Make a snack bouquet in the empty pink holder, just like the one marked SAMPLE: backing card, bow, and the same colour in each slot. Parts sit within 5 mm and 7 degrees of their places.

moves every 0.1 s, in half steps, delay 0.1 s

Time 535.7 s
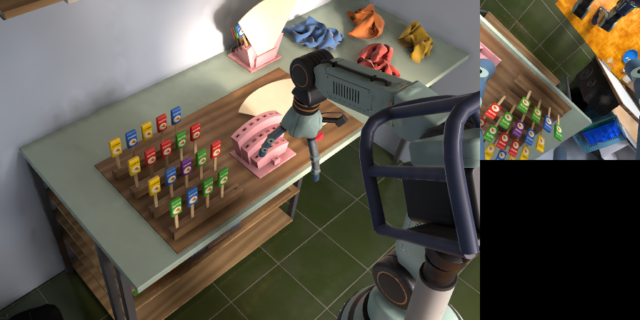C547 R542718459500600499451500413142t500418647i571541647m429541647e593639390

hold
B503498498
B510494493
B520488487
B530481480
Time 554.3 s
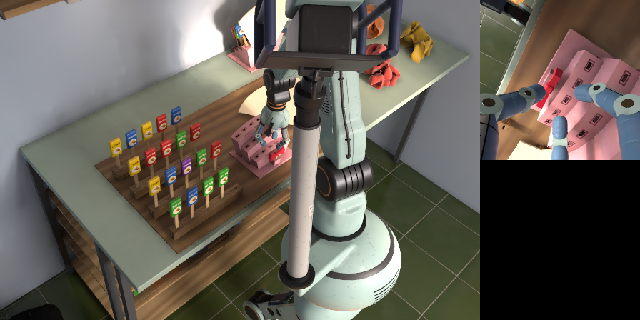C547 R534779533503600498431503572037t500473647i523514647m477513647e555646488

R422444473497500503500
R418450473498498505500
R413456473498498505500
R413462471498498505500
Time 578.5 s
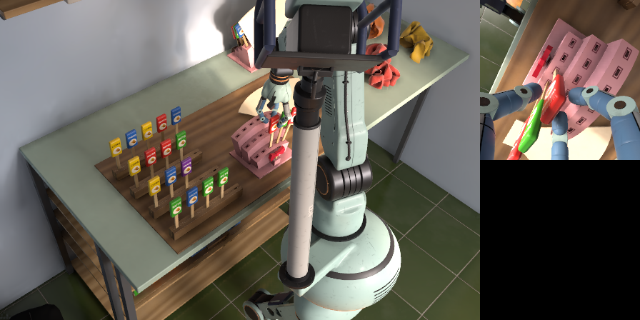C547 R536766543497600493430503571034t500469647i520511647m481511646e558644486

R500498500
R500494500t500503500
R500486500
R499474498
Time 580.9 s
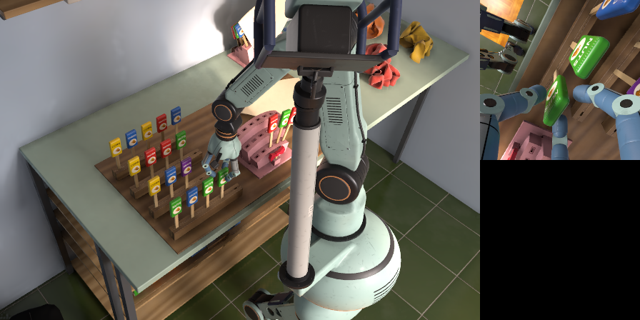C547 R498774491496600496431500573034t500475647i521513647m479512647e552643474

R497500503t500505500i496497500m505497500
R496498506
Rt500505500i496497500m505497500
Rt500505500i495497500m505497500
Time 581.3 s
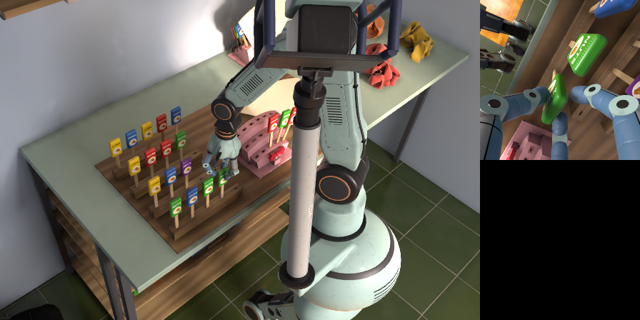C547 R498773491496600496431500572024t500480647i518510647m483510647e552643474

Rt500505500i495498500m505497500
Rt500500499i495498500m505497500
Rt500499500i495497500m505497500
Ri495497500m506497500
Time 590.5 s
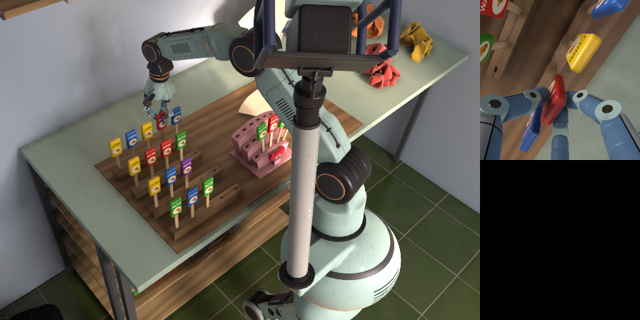C547 R447769546496600496431500573011t500479647i507505647m491505646e517672502

R550444480501500497500t500510496i489493492m513492493
R575458467504500494500t500515493i484490486m519489488
R584472458506500493500t500515493i483489487m518490488
R586480453506500493500t500515493m517490488
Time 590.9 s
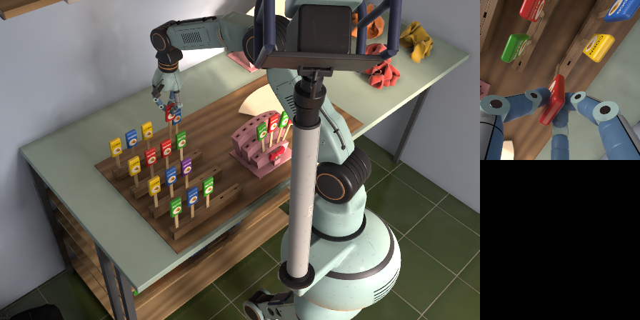C547 R457759542498600498431500573006t500480646i506504646m494504645e524663497

R586486453505500491500
R585488451506500489500
R585492451506500489500
R588496452506498489500
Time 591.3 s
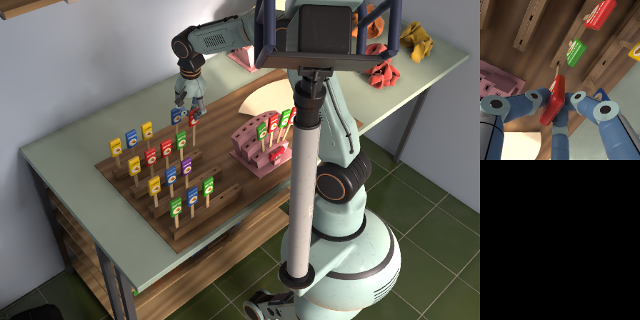C547 R478755531504600503431500573006t500481646i506503646m494503645e541649485

R591500455508498488500
R590502457508500488500
R591506464507500486500
R592512476509500485500
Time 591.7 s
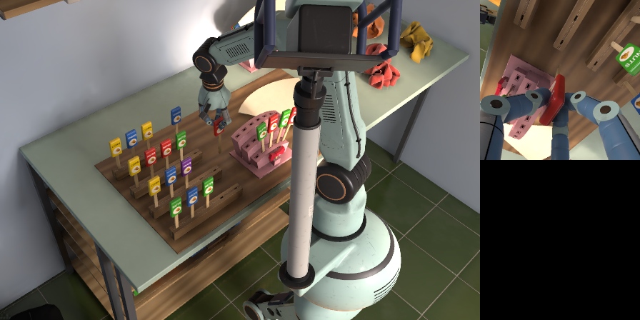C547 R498755522511599509431501572006t500481646i506503646m494503645e553643476

R586516497508500488500
R574520513506500489500
R550522524
R524520524
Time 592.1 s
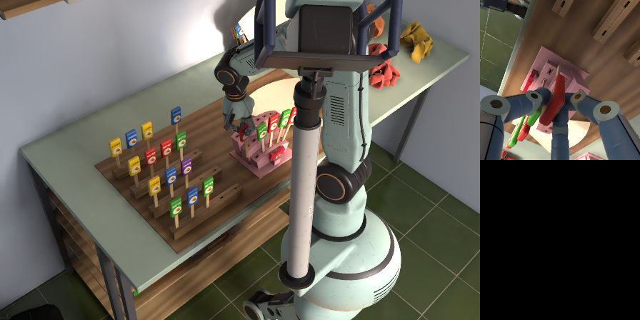C547 R514758521518597514431503572006t500481646i506503646m494503645e557642473

R509514516
R504506505502500499500
hold
R500500500
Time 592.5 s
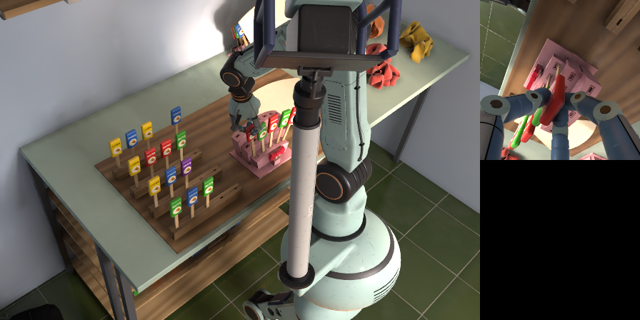C547 R517761525519597515431503572006t500481646i506503646m494503645e556642475

hold
hold
R505502502
R510504502
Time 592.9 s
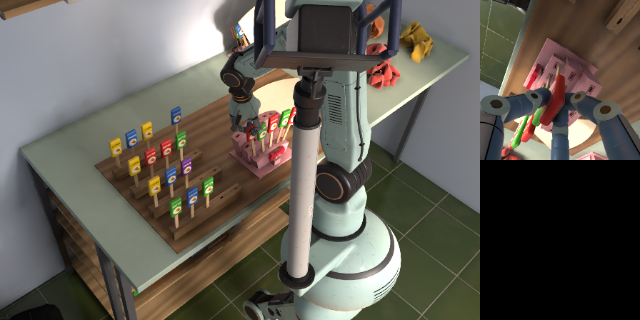C547 R517761525519597515431503572006t500481646i506503646m494503645e556642475

R510502502
R507502501
R505506502
R503510503
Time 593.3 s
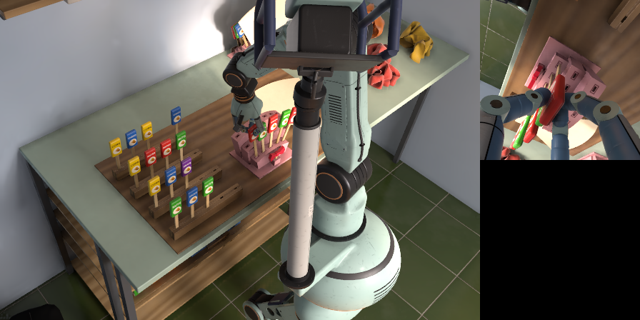C547 R519761525519597515431503572006t500481646i506503646m494503645e557642475

R502516504
R502522504501502497500
R499524503500502496500
R497526503500502496500
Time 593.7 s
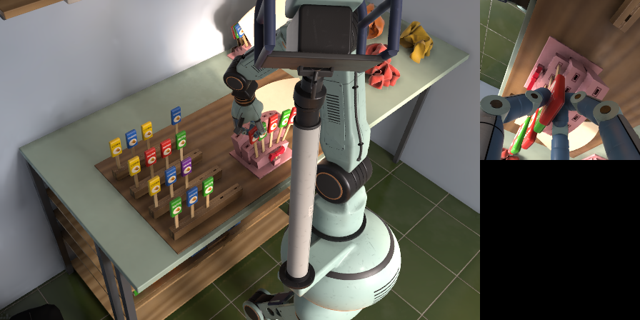C547 R520765526521597515432503573006t500481646i506503646m494503645e553643478

R498522505502502495500
R499518503
R500510500
R500504500
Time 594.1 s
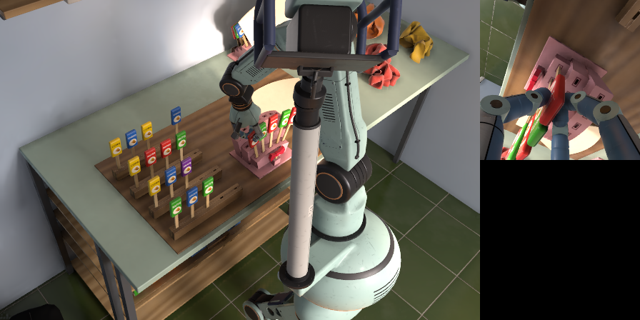C547 R519770527524596515432505574005t500481646i506503646m495503645e550645480

hold
hold
Rt500511495i487492491m513492492
R502502499500502500500t500504499i495497498m505497498
Rt500499500i501501500m499501500
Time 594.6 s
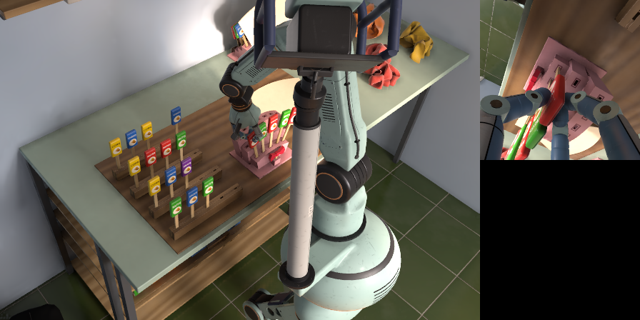C547 R519770527524596515433505574006t500480646i506504646m494504645e550645481

R501500502t500497500i503501500m497501500
Rt500495499i504502499m496502499
Rt500490500i513508500m487507501
Ri513508500m487507501
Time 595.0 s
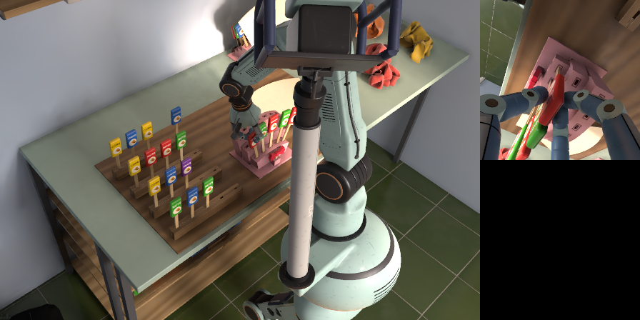C547 R519770527524596515433505574018t500474646i511506646m489506645e550645481

Rt500498501i511506501
Rt500505500m494503501
hold
R499496498t500503500
